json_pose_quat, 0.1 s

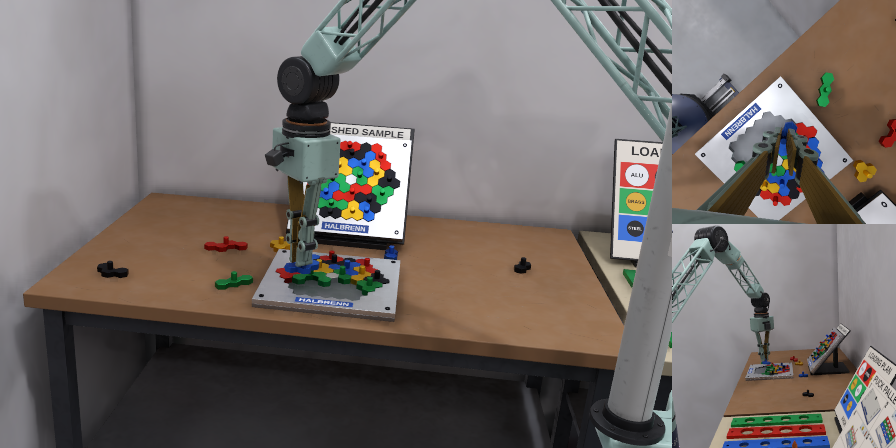R 464 704 83, 0 0 -100, 77 64 0, 11. Base. Camera -824 518 609, 94 9 -34, 11 -99 5
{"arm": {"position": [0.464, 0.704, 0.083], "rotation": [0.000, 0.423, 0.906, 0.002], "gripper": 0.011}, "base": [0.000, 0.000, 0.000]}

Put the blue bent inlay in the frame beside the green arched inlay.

{"arm": {"position": [0.464, 0.704, 0.080], "gripper": 0.000}}
